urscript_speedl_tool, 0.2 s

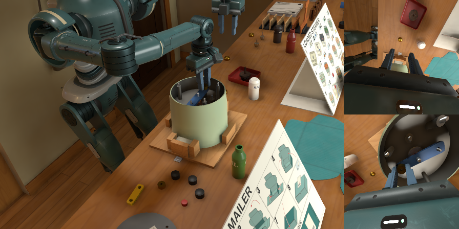R 52 596 956, 1 100 0, -73 0 -68, 22. L 163 506 1182, 0 100 1, 86 0 -51, 38. Base. Camera 761, -6 60 80, 100 10 0

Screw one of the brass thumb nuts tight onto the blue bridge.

speedl(in_tool([0.003, -0.004, 0.002, 0.00, 0.00, 2.23]), a=5) # right
rq_move(255) # right
speedl(in_tool([0.000, 0.000, 0.000, 0.00, 0.00, 0.00]), a=5) # left
rq_move(166) # left
set_base([0.000, 0.000, 0.00])
